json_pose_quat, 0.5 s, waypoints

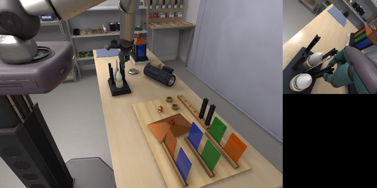R 322 459 148, 2 2 -100, -21 98 1, 4, tips 15 32 124, 16 58 126, 7 45 63, -10 43 55, -22 42 50. Base. Camera 367 -487 578, 7 82 -56, 100 -8 1
{"arm": {"position": [0.322, 0.459, 0.148], "rotation": [0.011, -0.107, 0.994, 0.007], "gripper": 0.004, "thumb": [0.015, 0.032, 0.124], "index": [0.016, 0.058, 0.126], "middle": [0.007, 0.045, 0.063], "ring": [-0.010, 0.043, 0.055], "little": [-0.022, 0.042, 0.050]}, "base": [0.000, 0.000, 0.000]}

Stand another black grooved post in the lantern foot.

{"arm": {"position": [0.323, 0.459, 0.142], "gripper": 0.000, "thumb": [0.016, 0.040, 0.122], "index": [0.017, 0.051, 0.123]}}
